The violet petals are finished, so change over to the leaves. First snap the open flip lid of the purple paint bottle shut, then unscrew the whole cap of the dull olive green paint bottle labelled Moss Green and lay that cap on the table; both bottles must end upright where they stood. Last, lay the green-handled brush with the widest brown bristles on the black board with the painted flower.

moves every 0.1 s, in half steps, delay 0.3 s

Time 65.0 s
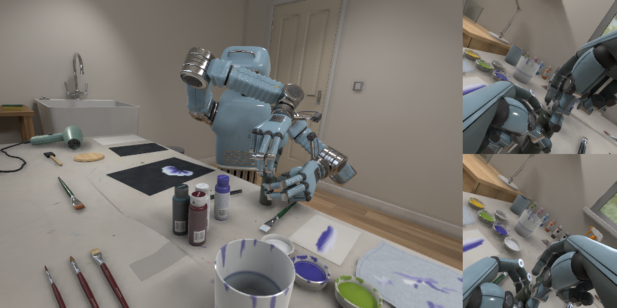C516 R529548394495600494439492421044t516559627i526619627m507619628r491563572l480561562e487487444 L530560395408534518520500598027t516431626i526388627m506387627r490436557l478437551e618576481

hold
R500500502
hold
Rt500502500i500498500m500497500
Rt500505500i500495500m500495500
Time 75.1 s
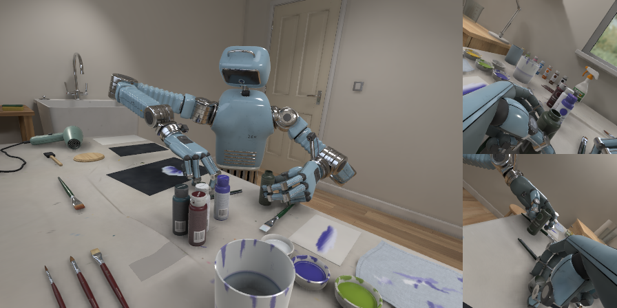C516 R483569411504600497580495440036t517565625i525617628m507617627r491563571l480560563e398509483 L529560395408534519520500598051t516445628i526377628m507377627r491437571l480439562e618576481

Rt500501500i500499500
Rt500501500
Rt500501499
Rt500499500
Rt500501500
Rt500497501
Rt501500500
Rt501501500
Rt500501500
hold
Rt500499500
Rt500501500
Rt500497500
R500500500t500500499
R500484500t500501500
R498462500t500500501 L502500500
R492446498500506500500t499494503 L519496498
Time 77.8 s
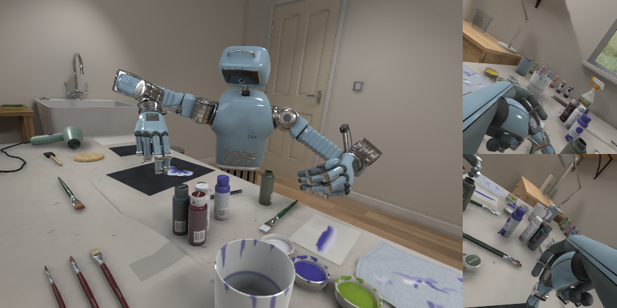C516 R451554401503600498525497403039t516562627i525616627m507617627r491563571l480560563e395504499 L554548390408534518520500598051t516445628i526377628m507377627r491437571l480439562e625567483

R404510472504558503500 L526452495
R404512470504560501500 L515474499
R404514472502560502500
R406518473502558502500e509508455 L500500500
R413518474502554502500e512506451
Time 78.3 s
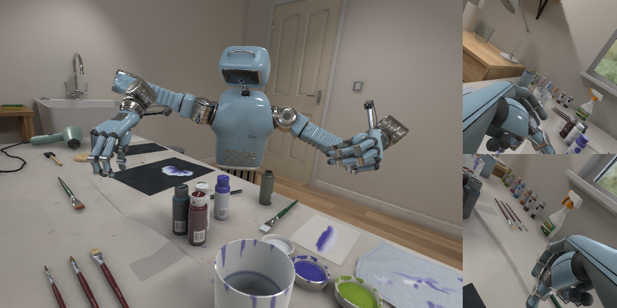C516 R424556393501600499469500405039t516562627i525616627m507617627r491563571l480560563e395505495 L564533388408534519520500598051t516445628i526377628m507377627r491437571l480439562e627558479

R433512480502542502500e510506461
R454510487502528502500e508506471
R475506493502516502500e506502481
hold
hold
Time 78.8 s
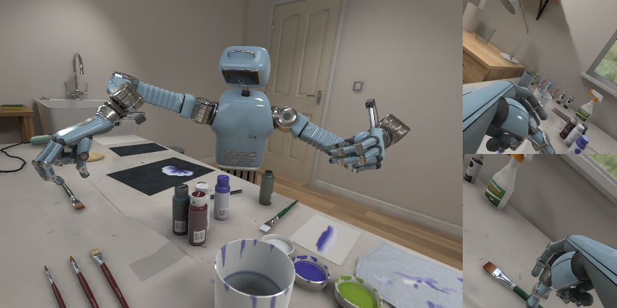C516 R404559387501600500432501427039t516562627i525616627m507617627r491563571l480560563e398507485 L564533388408534518520500598051t516445628i526377628m507377627r491437571l480439562e627559479

hold
R500518502t500504499i500495500m500495500
R500534502500498500500
R500538500t500505499i500495500m500495500
R500532500t500501500i500499500m500499500
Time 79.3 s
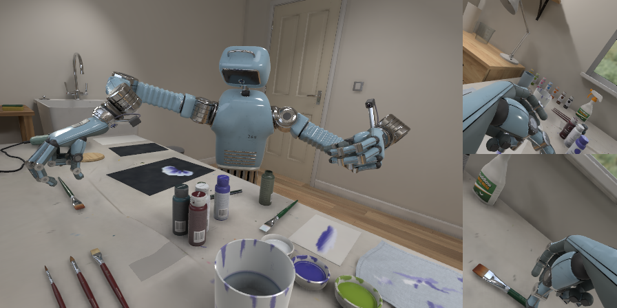C516 R403561387500600501430500429037t516562627i526615628m507616627r491563571l480560563e398507484 L564533388408534519520500598051t516445628i526377628m507377627r491437571l480439562e627558480

R502526500t500505500i500497500m500497500r499500499l500501499
R500522502t500502500i500498500r499500500l500501500
R500512502t500505499i500497499m500497499r500500499l500500499
R502510502t500499500i500499500m500499500r500500501l501500501
Rt500499500i500499501
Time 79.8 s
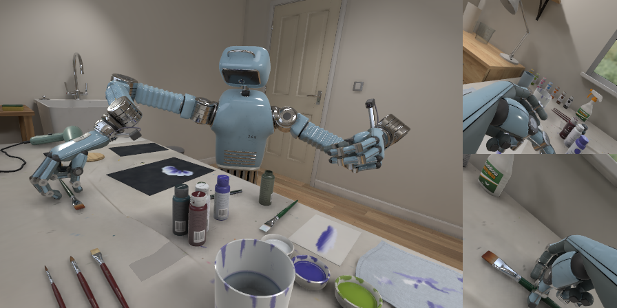C516 R403569387500600500431500428024t516569627i526610627m507610627r490563571l479561562e398509483 L564533388408534519520500598051t516445628i526377628m507377627r491437571l480439562e627558479

hold
Rt500501502i500495501m500495501
Rt500504500m500495500
Rt500505499m500495500
Ri500495501m500495500
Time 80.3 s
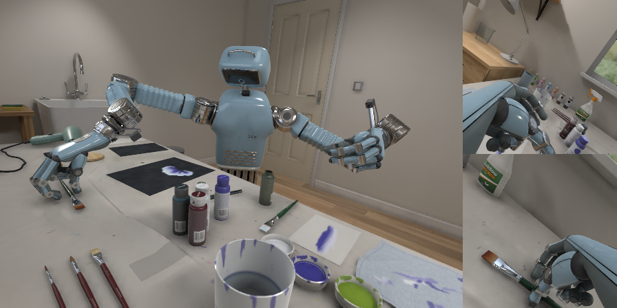C516 R403569387500600499430499428023t516569627i526610627m507608627r491563572l479561563e398509483 L564533388408534519520500598051t516445628i526377628m507377627r491437571l480439562e627559479

Rm500495500
Ri500495500m500495500
Ri499494500m500495500
Rt500504500i500494500m500501500
Rt500502501i500495500
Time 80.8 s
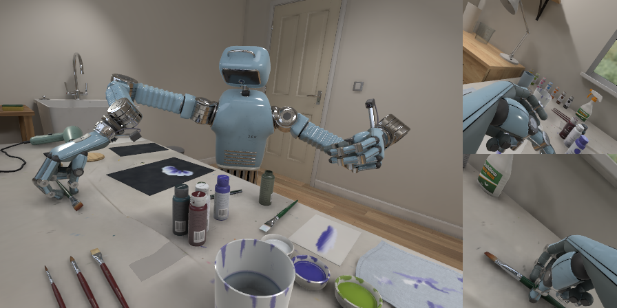C516 R403569387500600500431500428010t516576627i526604627m507600627r491563572l479561563e398509483 L564533388408534519520500598051t516445628i526377628m507377627r491437571l480439562e627559479

Rt501500500i500501500m500499500
Rt501501498i499500499m500496499r500500498l501500498
Rt501503498i499499499m500495499r500499496l501500496
Rm500497499
Rr500500496l501500496
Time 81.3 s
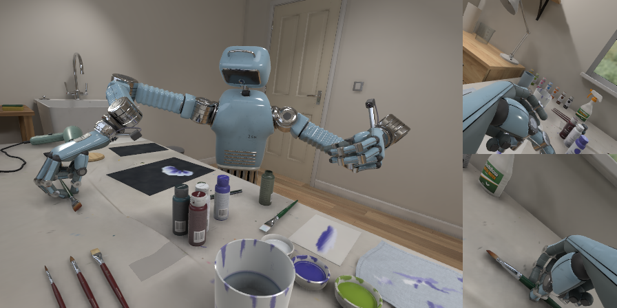C516 R403569387500600500431500428007t516576626i526601627m507599627r491563572l479561563e398509483 L564533388408534518520500598051t516445628i526377628m507377627r491437571l480439562e627559480

Rr500500496l501500497
Rr500500496l501500497
Rr499500496l500500497
hold
Rr499500496l500500497
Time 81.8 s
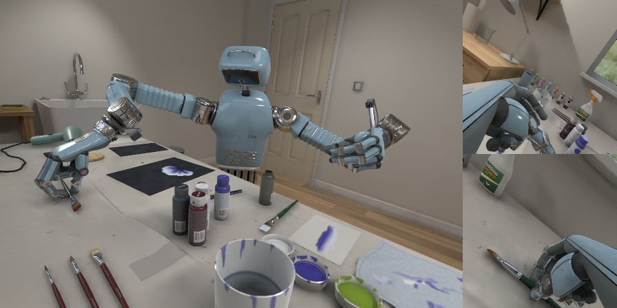C516 R403569387500600500431500428006t516576626i525600627m507598627r491562565l480561557e398509483 L564533388408534519520500598051t516445628i526377628m507377627r491437571l480439562e627559480

R498508500
R498498500r500501497l501501497
R500488500
R500472500
R500460502m500497500r499502498l500501499
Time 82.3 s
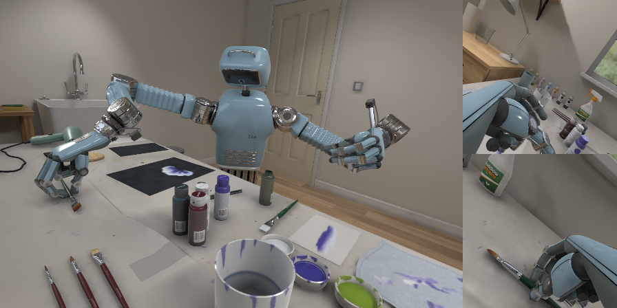C516 R403569387500600501431501428006t516576626i525600627m507598627r490562560l479561553e398509483 L564533388408534519520500598051t516445628i526377628m507377627r491437571l480439562e627559479

R500460502i500499500
R500464500
R500476500t499501501i500496501m500498500r500499513l502498512
hold
Ri500496501r500500511
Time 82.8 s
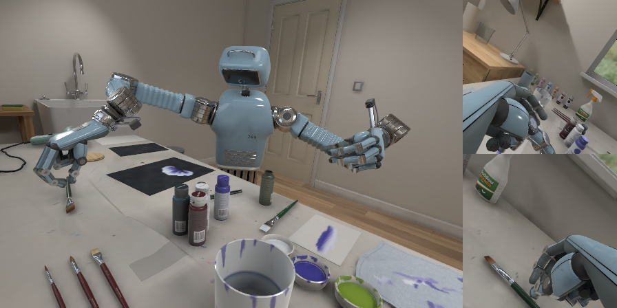C516 R403560387500600500431500428001t517580625i525598626m507595627r490564558l478563551e398507484 L564533388408534519520500598051t516445628i526377628m507377627r491437571l480439562e627558479

Rt500496500
Rt500503500i501500500
Ri500500499m500499500r500500499l501500499
Rt501506499i500499499m499497500r500500496l501500496
Rr500500497l501500497
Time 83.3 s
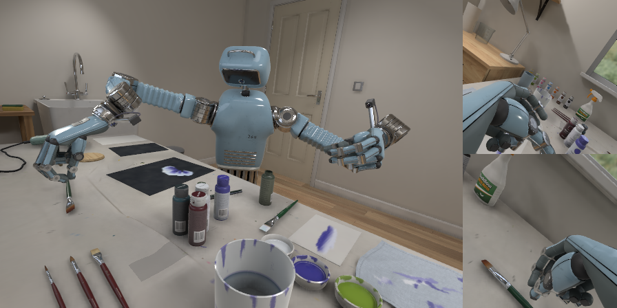C516 R403559387500600501431501428000t516580626i526594628m507593627r490563572l479561563e398507484 L564533388408534519520500598051t516445628i526377628m507377627r491437571l480439562e627558479

R500510500500508500500t500500501i500501500m500501500
R498524500500520500500t500495501i501508500m501510500r500500501l501500501
R496534499500524500500t500489501i500513501m500516500r500500503l500500502
R498532502500524500500t500490500i500513500m500514500
R500528502500516500500t500493500
R500524500t500497500l501500501
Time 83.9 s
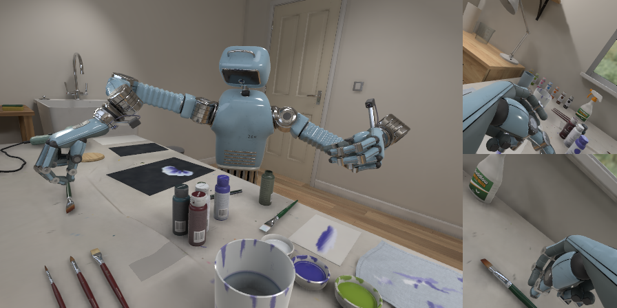C516 R403562387500600501424501435003t516579626i526598627m507598627r491563569l480560561e399509480 L564533388408534519520500598051t516445628i526377628m507377627r491437571l480439562e627558480

R500520500t500498500i500501500
R500516502
R500514502t500498499
hold
Rt501503498
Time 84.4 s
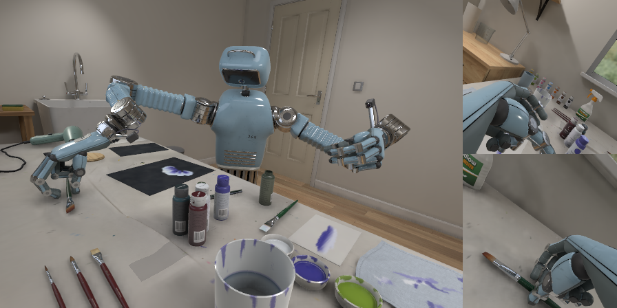C516 R402569387501600500418500442021t516571627i526609627m507609627r491563571l480560563e400511477 L564533388408534519520500598051t516445628i526377628m507377627r491437571l480439562e627558479

Rt501501497
Rt501503495
R502510502502500500500t500498500
Rt499493502m500501501
Ri500501502
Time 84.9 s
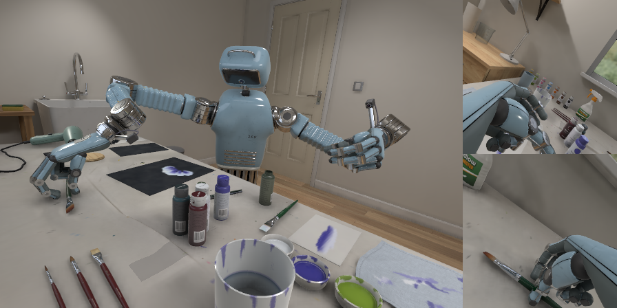C516 R402569386500600499418500442019t517573625i526609626m507609627r491563572l480560563e400511477 L564533388408534519520500598051t516445628i526377628m507377627r491437571l480439562e627559479

hold
Rt500497499
Rt500498499
Rt501501497i500501500
Rt500501500i500498500m500497500
